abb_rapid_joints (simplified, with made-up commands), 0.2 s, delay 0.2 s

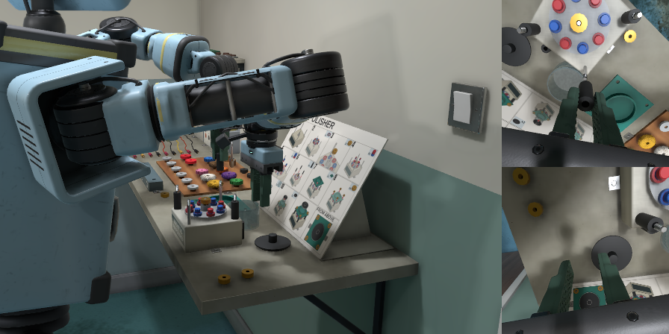R joints 112 31 -108 107 -84 75 -96, 421 -120 140, 0 0 -100, 17 98 0, 31. L joints 119 23 -109 98 105 -76 81, 446 79 192, 1 0 -100, -17 98 0, 17. Torso joints 508. Base. Camera -271 -1024 529, 57 78 -27, 81 -59 1
T_ROB_R: MoveAbsJ [111.8,31.0,-108.4,107.2,-83.7,75.2,-96.1], v10, fine, tool0;
T_ROB_R: g_MoveTo 30.6;
T_ROB_L: MoveAbsJ [118.6,22.7,-108.9,98.1,105.5,-76.4,80.7], v10, fine, tool0;
T_ROB_L: g_MoveTo 17.1;
Set_torso [507.7];
Set_base [0.0,0.0,0.0];

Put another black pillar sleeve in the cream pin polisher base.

T_ROB_R: MoveAbsJ [111.8,31.0,-108.4,107.3,-83.7,75.2,-96.0], v10, fine, tool0;
T_ROB_L: MoveAbsJ [116.1,22.2,-110.0,98.1,102.9,-74.4,81.5], v80, fine, tool0;
T_ROB_L: g_MoveTo 13.5;
